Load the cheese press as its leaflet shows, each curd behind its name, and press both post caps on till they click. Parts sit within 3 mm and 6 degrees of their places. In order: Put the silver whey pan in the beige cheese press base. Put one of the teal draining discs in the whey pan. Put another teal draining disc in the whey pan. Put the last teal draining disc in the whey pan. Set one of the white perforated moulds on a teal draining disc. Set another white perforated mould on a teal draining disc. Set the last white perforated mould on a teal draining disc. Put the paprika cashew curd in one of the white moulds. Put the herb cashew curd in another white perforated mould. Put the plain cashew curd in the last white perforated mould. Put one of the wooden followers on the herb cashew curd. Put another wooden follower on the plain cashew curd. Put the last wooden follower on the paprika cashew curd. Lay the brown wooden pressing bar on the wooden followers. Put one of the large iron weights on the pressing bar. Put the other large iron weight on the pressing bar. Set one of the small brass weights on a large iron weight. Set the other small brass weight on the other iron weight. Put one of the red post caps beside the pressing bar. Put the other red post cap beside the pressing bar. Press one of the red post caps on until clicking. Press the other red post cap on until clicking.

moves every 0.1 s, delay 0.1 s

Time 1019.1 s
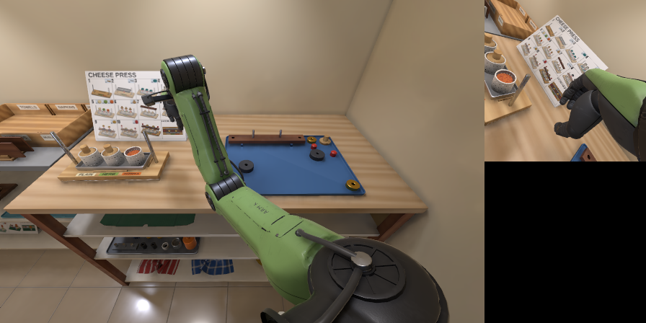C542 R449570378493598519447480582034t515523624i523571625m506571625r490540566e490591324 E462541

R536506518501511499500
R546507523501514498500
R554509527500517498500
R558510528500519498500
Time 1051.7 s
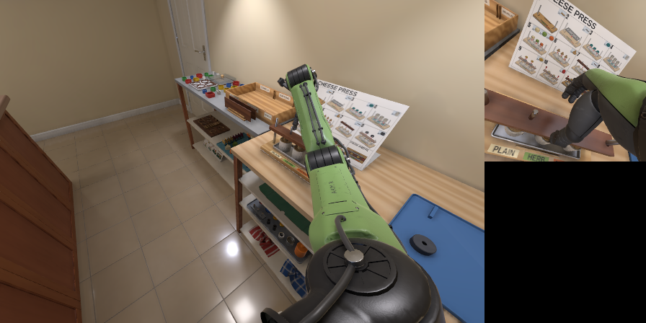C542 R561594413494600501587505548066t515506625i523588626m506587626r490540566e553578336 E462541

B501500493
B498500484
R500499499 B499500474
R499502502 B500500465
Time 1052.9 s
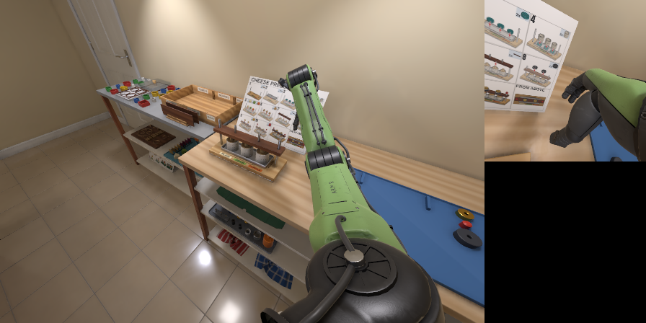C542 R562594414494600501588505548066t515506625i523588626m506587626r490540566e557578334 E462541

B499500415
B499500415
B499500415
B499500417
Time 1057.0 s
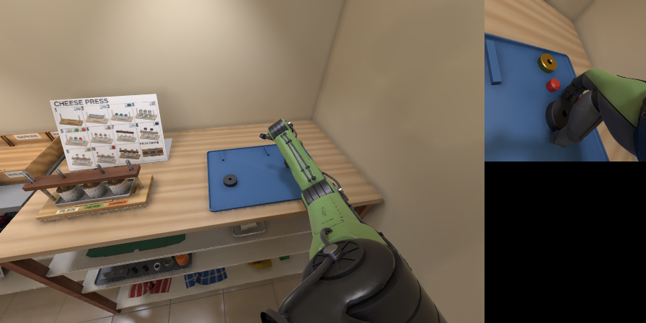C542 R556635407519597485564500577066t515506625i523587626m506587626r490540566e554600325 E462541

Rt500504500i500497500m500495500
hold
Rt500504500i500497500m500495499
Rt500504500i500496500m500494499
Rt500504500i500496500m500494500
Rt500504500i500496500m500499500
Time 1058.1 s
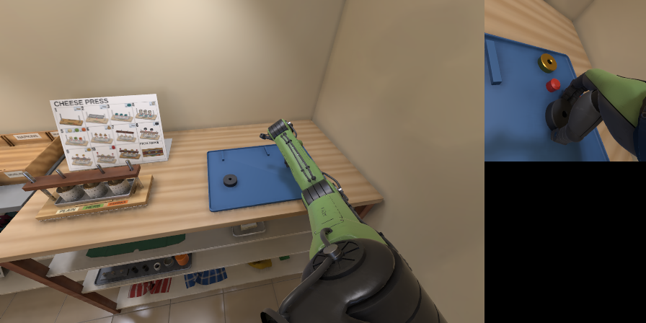C542 R556635407519597485564500577052t515512624i524579625m506579625r490540566e554600325 E462541

Rt502535491i499484497m499484495r500500497
R499494500t503536491i499482497m499482495r500500497
R498484500500499500500i498481497r500500497
R489471499500495499500r500500497
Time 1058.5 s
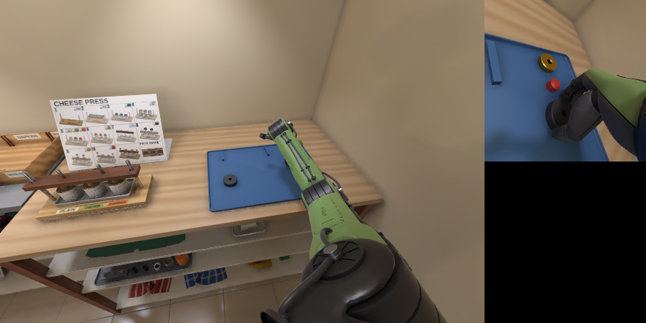C542 R555633407519597485564500577049t516514625i524579625m506578625r490540562e554599325 E462541

R474460496499489499500r500500497
R458459494498483500500
R447465492498478500500r500501497
R440472490498476501500
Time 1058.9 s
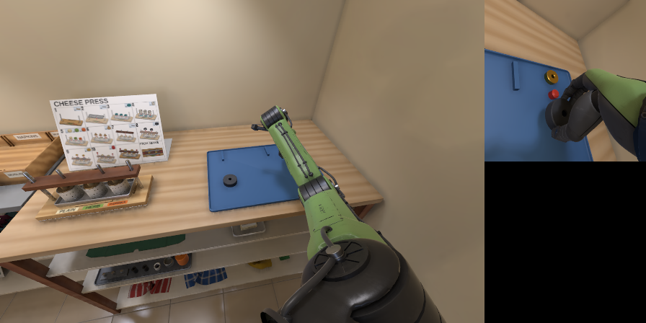C542 R541618405523597488545501589049t516514625i524578626m505578625r490541558e549599327 E462541

R437476489498475502500
R436478488499474502500t502535490r500501499
R435480487499474502500
R435481487500474502500
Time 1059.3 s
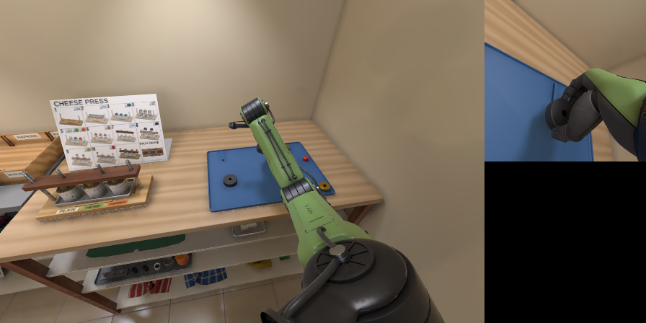C542 R515609400524597495509503600049t516514624i524579626m505578625r490542556e536601328 E462541

R435482486500474502500
R435483485500474501500
R435483485500474501500
R435483484500475501500
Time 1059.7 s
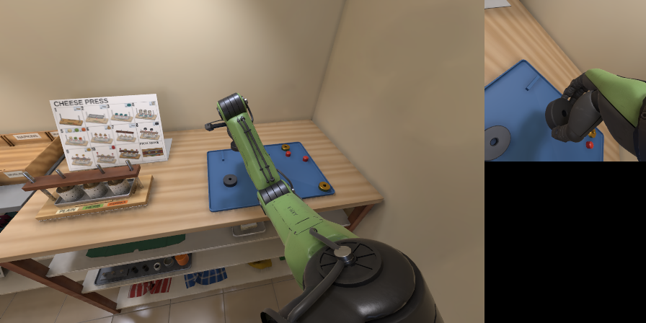C542 R488602395523597504472503596049t516514624i524579626m505578625r490542556e518602327 E462541

R436483483500475501500
R436483482500476501500
R436483482500477501500
R436483481500478501500
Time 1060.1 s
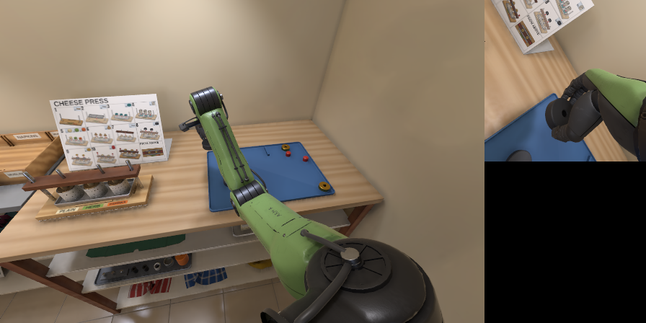C542 R462596388520597511440503580049t516514624i524579626m505578625r490542556e500598324 E462541

R437483481500479501500
R437483480500480501500
R437483479500481501500
R437484478500482501500
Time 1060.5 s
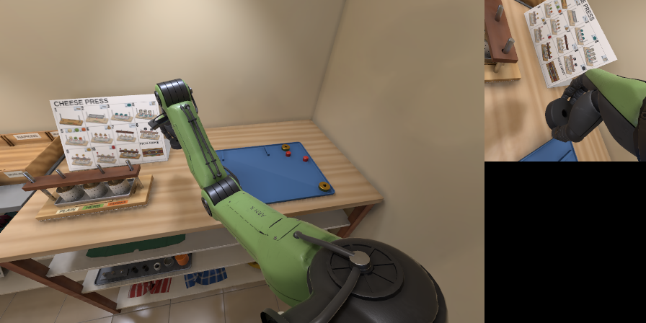C542 R435590380515598516419503559049t516514624i524579626m505578625r490542556e483590319 E462541

R438484477500483501500
R438485476501484501500t501535491i498481496m501482495r500501499
R438486476501486502500
R438488475502487502500
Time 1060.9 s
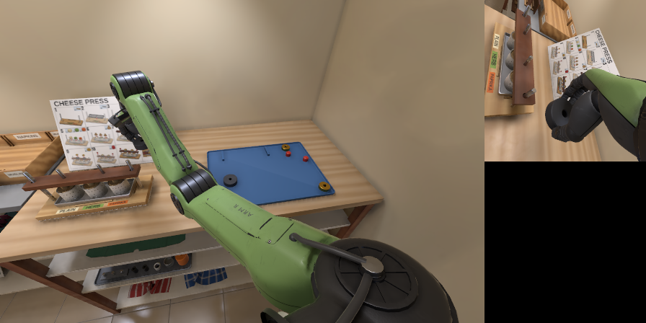C542 R409584371510598519408502539049t515514624i524578626m506578625r490543555e470577313 E462541

R439491474502488502500
R443499475502490502500
R449510478502493502500
R464518484501495501500
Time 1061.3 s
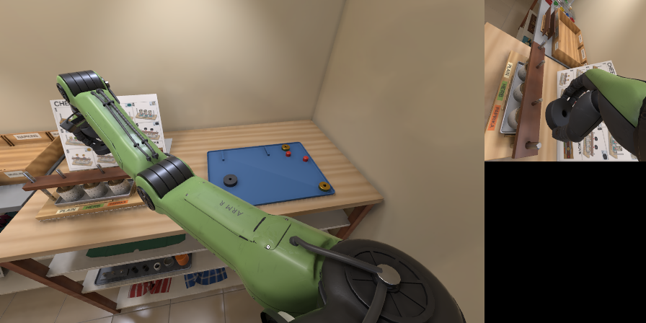C542 R385584362506597523403500525049t515514624i524578626m507578625r490543555e461563307 E462541

R481521492500497500500
R494517498
hold
hold
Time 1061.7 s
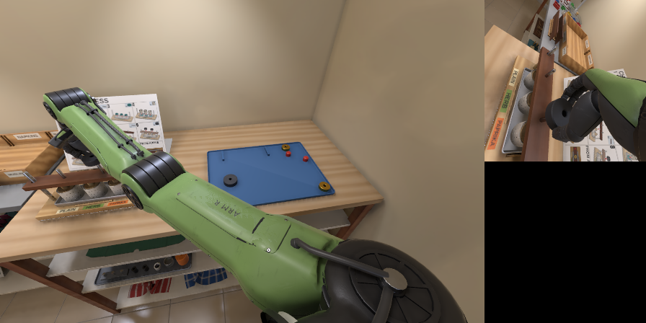C542 R380591360505597524403500522049t515514624i524578626m507578625r490543555e460561306 E462541

hold
R501499499
hold
hold
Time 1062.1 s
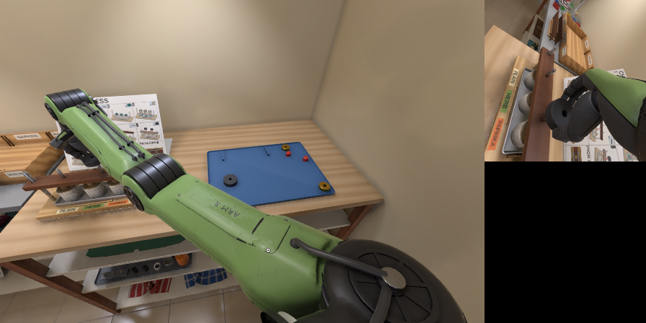C542 R380591360505597523403500522049t515514624i524578626m507578625r490543555e460562306 E462541

R501501500t503535491
R501505500499501501500
R500507500
R500507500
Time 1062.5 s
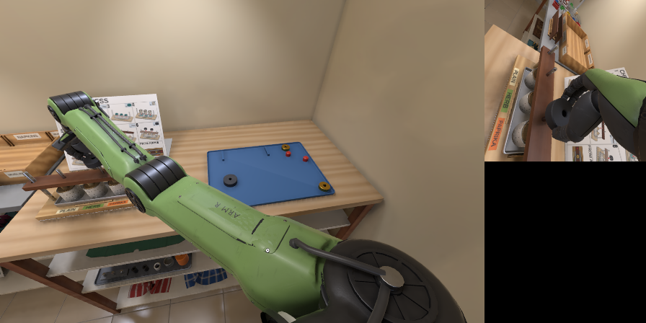C542 R380593360505597523403499523049t515514624i524578626m507578625r490543555e460564306 E462541

R500509500
R501510499
R501513499500499500500
R500515500
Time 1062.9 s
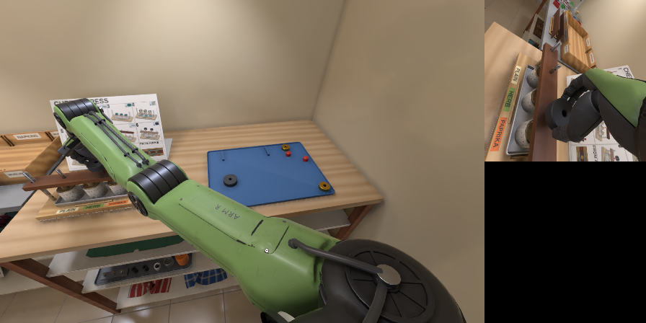C542 R380598360504597522403499523049t515514624i524578626m507578625r490543555e461567305 E462541

R500517500t504535491
R500513500
R501508499
hold
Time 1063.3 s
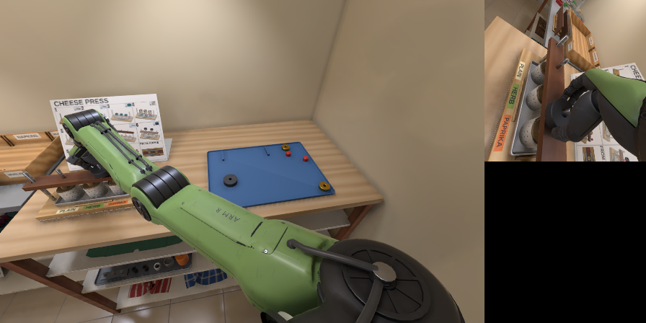C542 R380604360504597522403499522049t516514624i524578626m507578625r490543555e461570305 E462541

hold
hold
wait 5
R501499499t501518497i499490499m500491498
Rt500501500i500499500m500499500
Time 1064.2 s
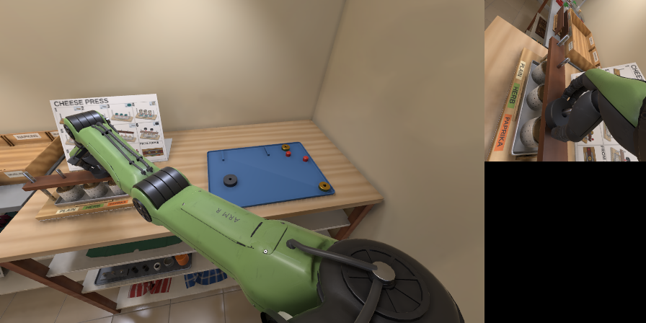C542 R380604360504597522403499522049t516514624i524578626m507578625r490543555e461570305 E462541

Rt500499500i500501500m500501500
Rt500498500i500503500m500503500
Rt500497500i500504500m500503500
R500500500t500492500i500507500m500507500r500499503
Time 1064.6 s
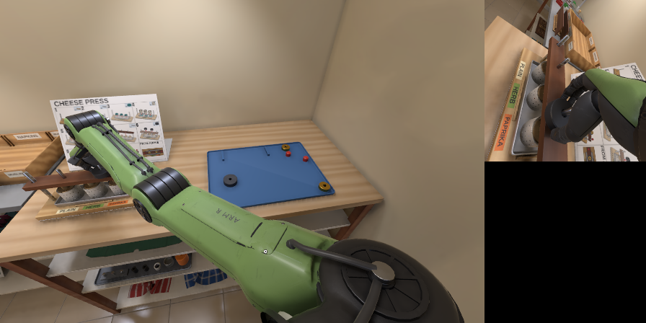C542 R381604360504597522403499522055t516511624i524581626m507581626r490543555e461570305 E462541

Rt499493500i500506500m500508500r500499505
Rt499497500m500504500r500499505
Ri499501500r500499505
Rt499502500r500499505
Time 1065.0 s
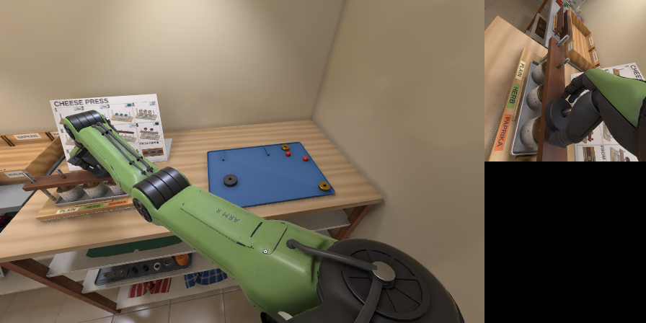C542 R380604360504597522403499522068t516505625i524588626m507588626r490542560e461570305 E462541

R500494499r500499504
R500484499r500499503
R507473503498504502500
R520468508495512505500
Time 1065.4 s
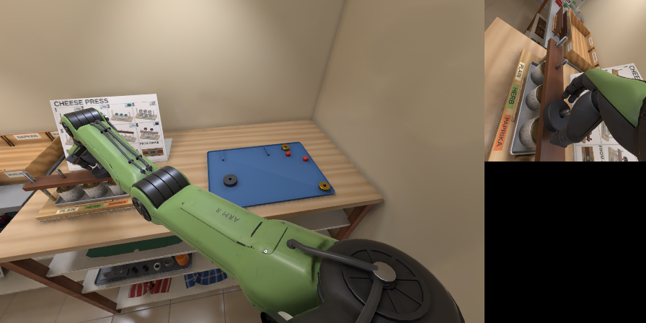C542 R381600360504597522403499523066t515506625i523588626m507587626r490540565e461569306 E462541

R536473514492517505500
R552485517491519502500
R561498518491519500500
R564507516491518499500
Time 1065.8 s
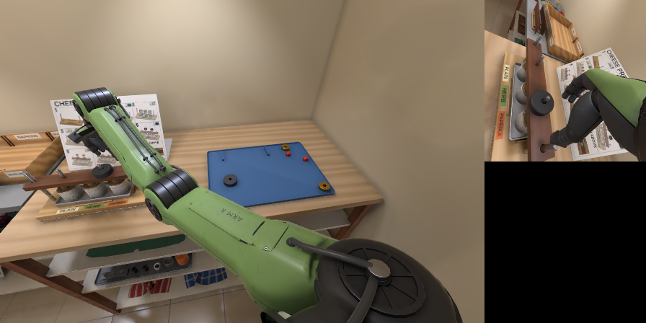C542 R397590365502599511411497545066t515506625i523588626m507587626r490540566e468580310 E462541

R565512514492518498500
R565516513493518497500
R565518512494519497500
R565519510495521498500
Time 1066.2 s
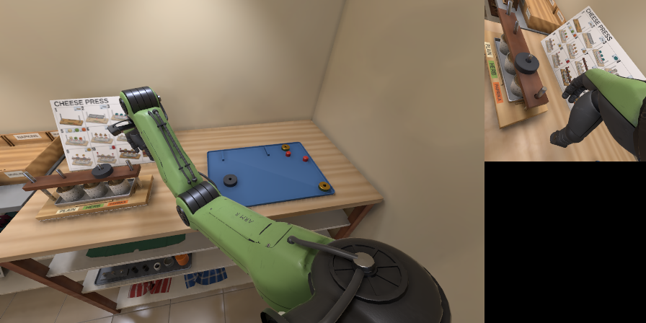C542 R424596370506600499426505567066t515506625i523588626m507587626r490540566e480593314 E462541

R565520509496523499500
R566521509498524499500
R566521509500524499500
R565522508502523500500
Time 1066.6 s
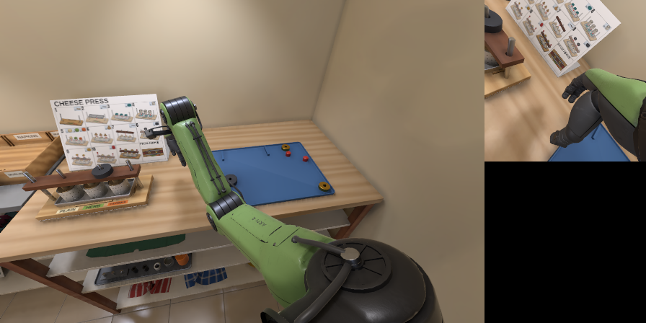C542 R450604373505600494452508587066t515506625i523588626m507587626r490540566e497606317 E462541

R564523508504524500500
R564525507504524500500
R557529505504523500500
R546535503503520501500
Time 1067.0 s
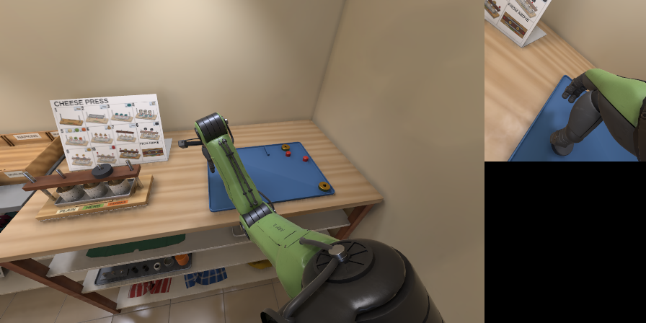C542 R476614376502600498484503599066t515506625i523588626m507587626r490540566e519616315 E462541

R530536502502514502500
R514531501
R504520500
R500509500
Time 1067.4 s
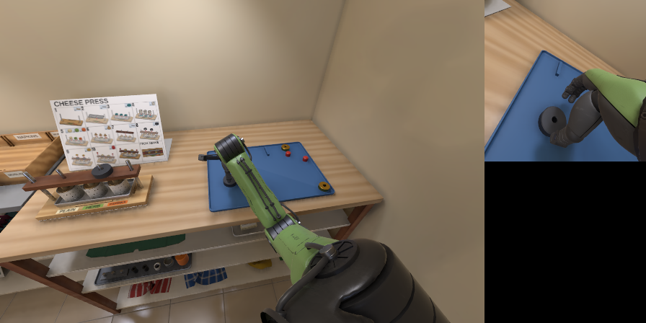C542 R487627377500600500501500600066t515506625i523588626m507587626r490540566e530621309 E462541

hold
R500500500
hold
R500503500
R500510500500499500500
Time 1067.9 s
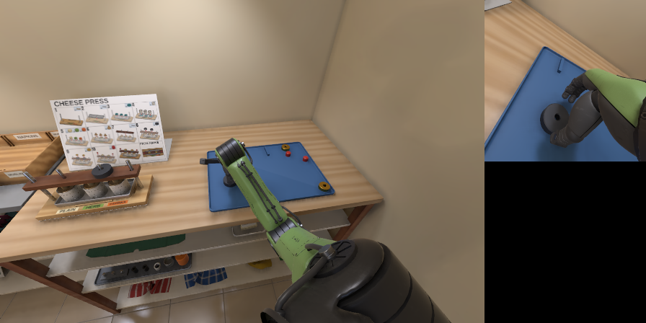C542 R487629377500600500500500600066t515506625i523588626m507587626r490540566e530622309 E462541

R499515500
R499516500500498500500
R500512500
hold
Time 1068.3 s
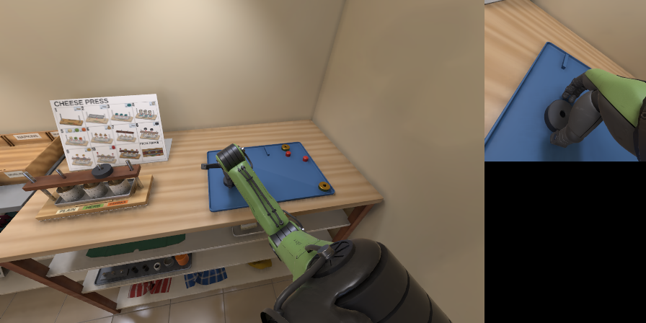C542 R487635377500600500498500600066t515506625i523588626m507587626r490540566e532624306 E462541

R500501500
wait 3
Rt500503500i500498500m500496500
Rt500504500i500497500m500495500
Rt500504500m500495500
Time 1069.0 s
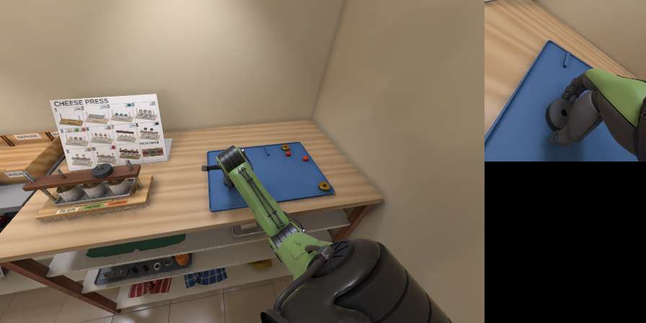C542 R487635377500600500498500600062t515508625i523586626m507584626r490540566e532624306 E462541

Rt500504500i500497500m500495500
Rt500504500i500497500m500494500
Rt500504500i500496500m500494500
Rt500499500i500496500m500500499
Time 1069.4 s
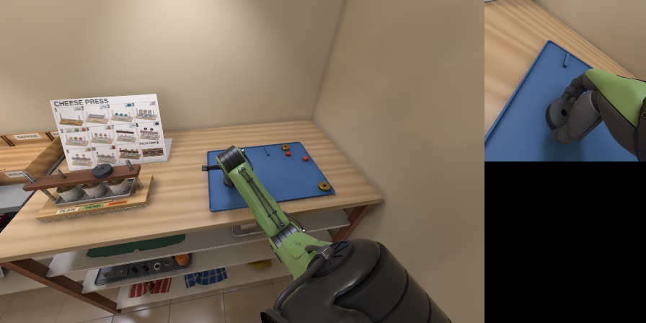C542 R487635377500600500498500600054t515511625i523582626m507579626r490540566e532624306 E462541

Ri500496500
Ri500495500
Ri500499500
Rt501513499i500494499m500494499r500500499
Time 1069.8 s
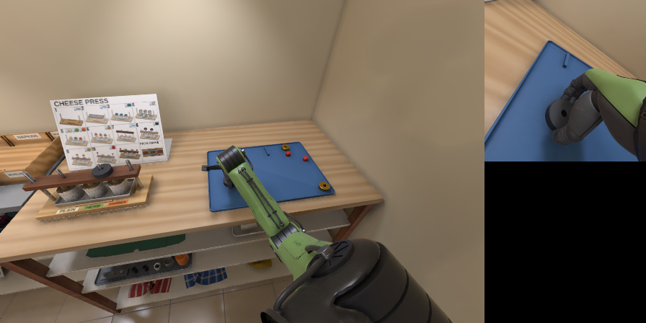C542 R487635377500600500498500600055t515510625i523579626m507580625r490540566e532624306 E462541

Rt502527496i499488498m499488498r500500497
R500498500t503536492i499483497m499484496
R498489500r500500497
R494477499500498500500t502536491i498480496m500483495r500500497
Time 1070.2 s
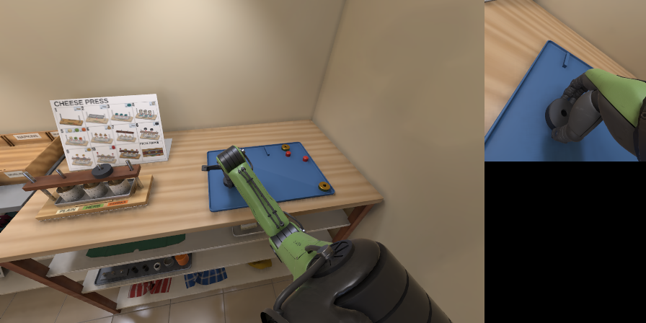C542 R487634377500600500498500600050t515513625i524578626m506578625r490540563e531623307 E462541

R480465497500492499500t502535491
R465458495500485499500r500500497
R451458493500481500500
R443463491499479501500r500501497
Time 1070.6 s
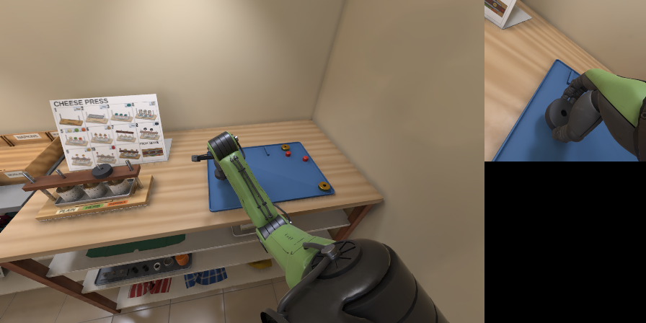C542 R474619376501600500480500598049t515513625i524578626m506578625r490540559e517618312 E462541

R439466490499477501500
R439467489500477501500
R438468488500478501500r500501499
R438469487500479501500
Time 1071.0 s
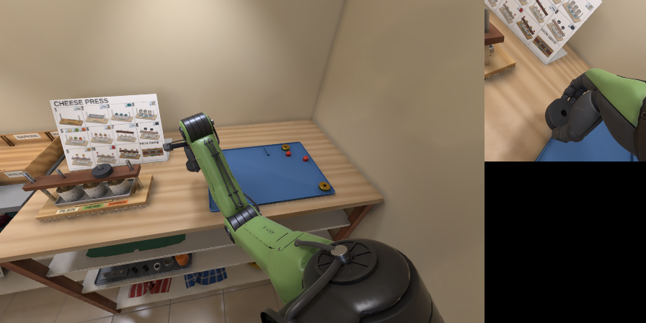C542 R449606371500600499450501586049t515513625i524578626m506578625r490541557e495609313 E462541

R438469487500480501500
R439469486500481501500r500501499
R442470486501483501500
R448473486501486501500
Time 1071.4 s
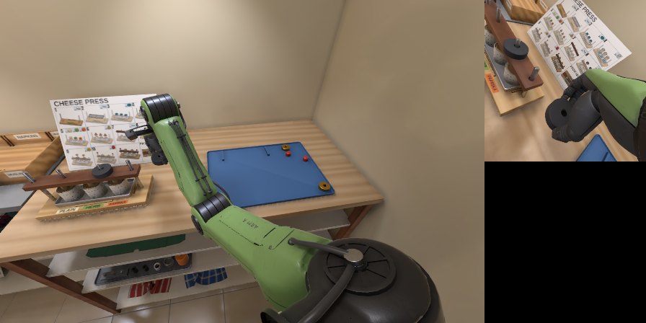C542 R424594366500600499428501569049t515513625i524578626m506578625r490543556e478594312 E462541

R460479489501490501500
R473485492502493501500
R487492496
hold
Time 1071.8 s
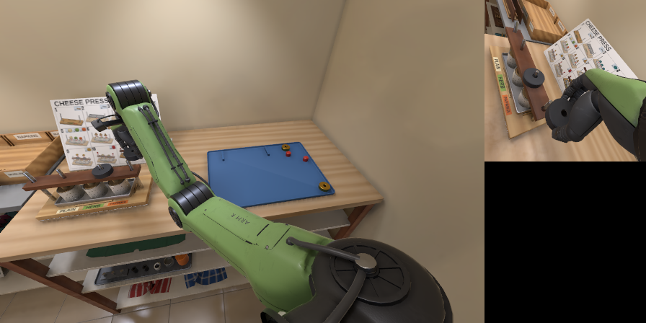C542 R411587363500600501420499560049t515513625i524578626m506578625r490543556e471586310 E462541

hold
B500500501
B500500511
B500500528
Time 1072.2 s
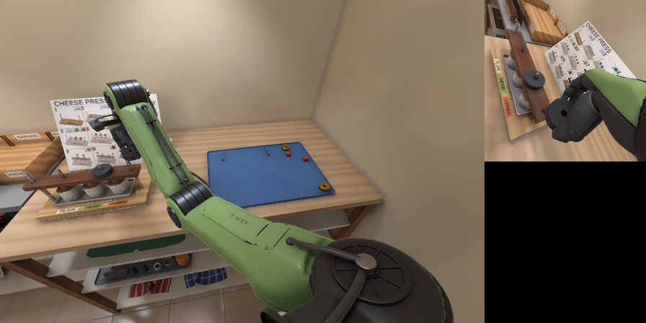C542 R411587363499600501421499561049t515513625i524578626m506577625r490543556e471586310 E462541

R499499498500500500500 B500500543
R497499498 B500500545
B500500534
B502500515
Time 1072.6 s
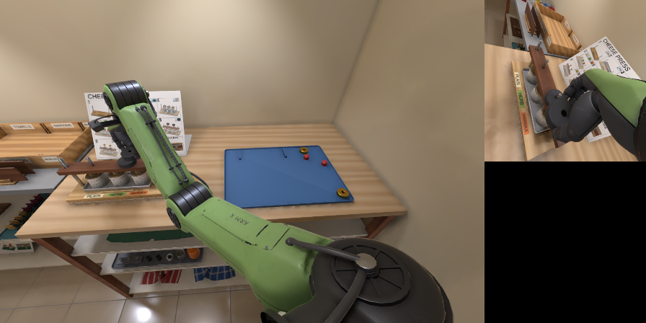C542 R411588363499600501420499561049t515513625i524578626m506578625r490543556e471586310 E462541

R504497501 B511500502
R503498501 B526500498
B540500499
B547500500
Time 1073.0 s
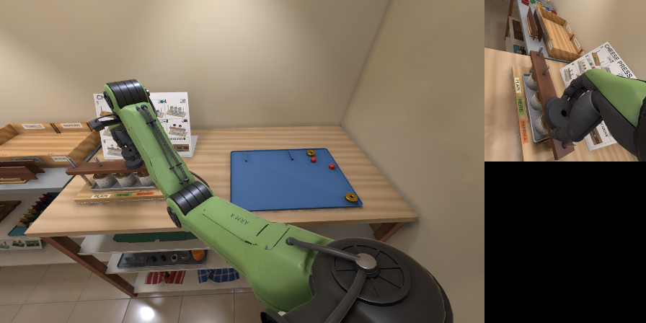C541 R411587363499600501421498561049t515513625i524578626m506577625r490543556e470586311 E462541

B543500500
B530500500
hold
hold
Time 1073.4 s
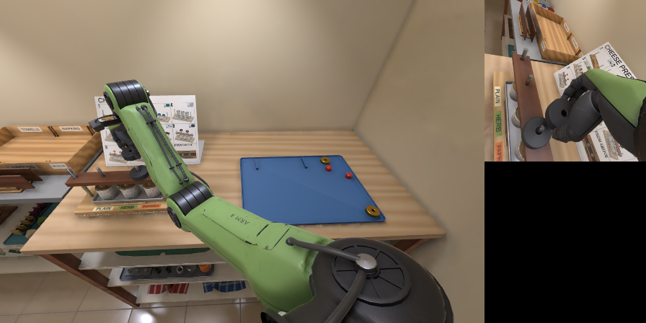C542 R411588363500600500421499561049t515513625i524578626m506578625r490543556e472586309 E462541

hold
hold
hold
hold
